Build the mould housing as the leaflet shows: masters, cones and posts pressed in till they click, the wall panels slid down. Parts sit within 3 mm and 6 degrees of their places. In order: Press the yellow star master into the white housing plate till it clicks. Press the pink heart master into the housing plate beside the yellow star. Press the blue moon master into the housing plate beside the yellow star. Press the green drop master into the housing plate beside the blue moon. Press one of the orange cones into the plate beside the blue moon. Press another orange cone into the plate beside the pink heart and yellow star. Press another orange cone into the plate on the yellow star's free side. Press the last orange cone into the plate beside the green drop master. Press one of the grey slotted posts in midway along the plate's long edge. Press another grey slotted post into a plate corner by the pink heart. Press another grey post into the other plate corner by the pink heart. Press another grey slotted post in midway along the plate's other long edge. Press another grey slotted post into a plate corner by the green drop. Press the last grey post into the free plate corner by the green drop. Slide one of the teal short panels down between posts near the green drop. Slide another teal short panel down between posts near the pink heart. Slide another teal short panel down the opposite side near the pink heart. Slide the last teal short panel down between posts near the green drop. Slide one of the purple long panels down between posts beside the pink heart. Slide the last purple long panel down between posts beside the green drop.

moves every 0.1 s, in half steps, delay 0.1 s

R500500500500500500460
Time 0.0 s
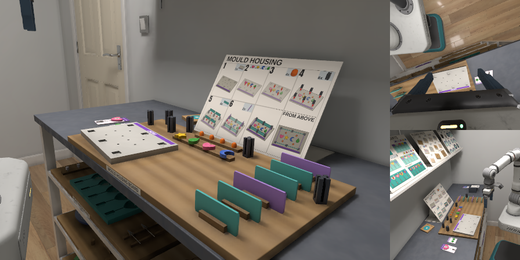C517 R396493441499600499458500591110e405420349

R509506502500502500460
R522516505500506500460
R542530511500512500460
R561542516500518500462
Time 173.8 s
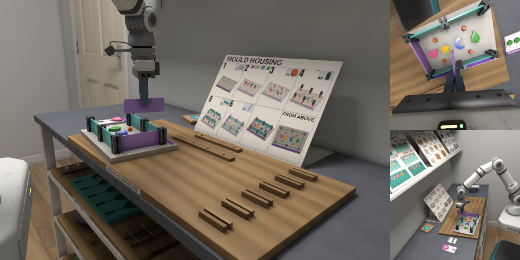C517 R461544459500600500464500593003e429434386

R407500557500474502500
R419502550500480502500
R432506541500484502500
R446510531500488502500
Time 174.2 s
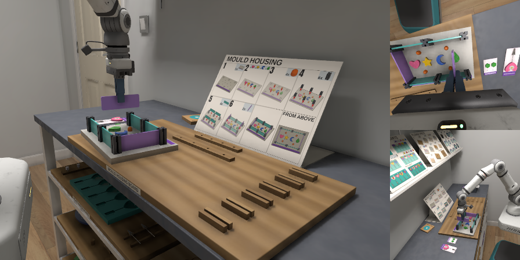C517 R441544470500600499448500586003e421436392

R460514524502490501500
R479516513
R491516504500498500500
R500510500
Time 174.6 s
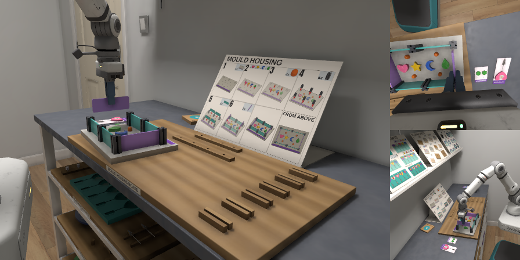C517 R434548474499600500443499582003e418438396

hold
R500500500
hold
hold
R498504499
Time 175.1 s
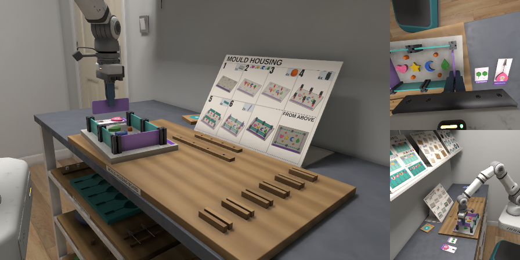C517 R434549474499600500443500582003e418439397

R495508497
R497508497
R500506498
R500506500
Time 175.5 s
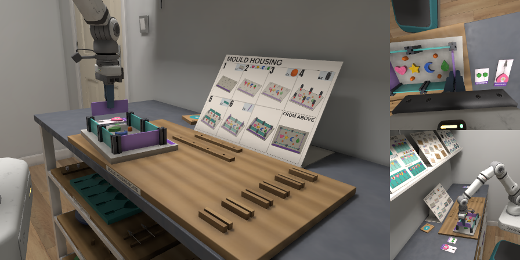C517 R433550474499600500443500582003e418439397

R500508500
R500508500
R500510500
hold
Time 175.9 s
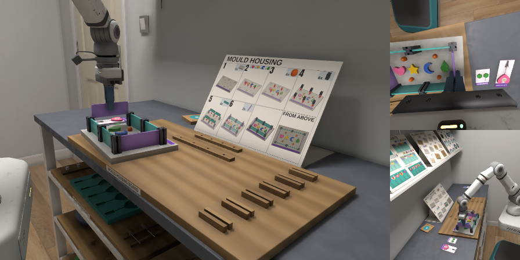C517 R433552474499600500443500582003e418440398

hold
hold
R500514500
R500530500
